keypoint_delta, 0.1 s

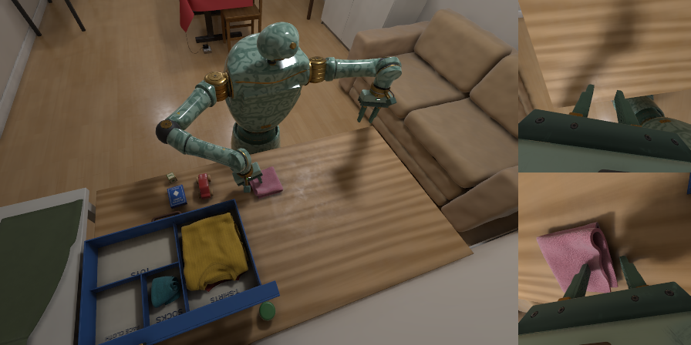R 8 894 521, 27 96 10, -90 29 -33, 54. L 478 697 734, -3 99 -17, -100 -2 4, 38. Base. Camera 1677, 3 84 54, 100 -4 0

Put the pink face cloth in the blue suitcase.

R503501501497501499506499502 L500500500 B500500500
